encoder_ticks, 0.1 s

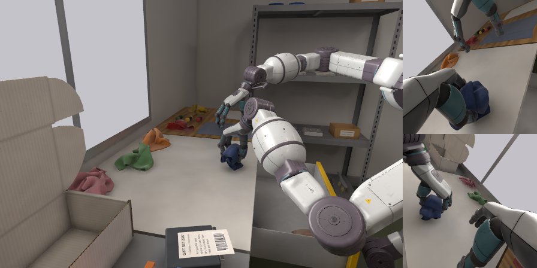R joints 139 63 -114 106 90 -43 9, 762 -280 942, 0 0 -100, 82 57 0, 100, tips 21 -2 154, 30 118 155, 6 118 155. L joints 80 18 -51 106 35 -85 27, 733 -95 853, 1 -1 -100, -84 54 -2, 32, tips 21 -32 154, 30 -85 155, 6 -84 155. Torso joints 374. Base. Camera 643 896 1273, 21 -93 -31, -97 -23 1
3633,2760,749,3250,3071,1559,2151,100,21,-2,154,30,118,155,6,118,155,2955,2255,1472,3252,2446,1084,2360,32,21,-32,154,30,-85,155,6,-84,155,374,0,0,2048

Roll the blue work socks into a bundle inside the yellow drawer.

3633,2760,749,3250,3071,1559,2151,100,21,-2,154,30,118,155,6,119,155,2963,2261,1476,3266,2463,1071,2347,31,21,-33,154,30,-85,155,6,-84,154,374,0,0,2048
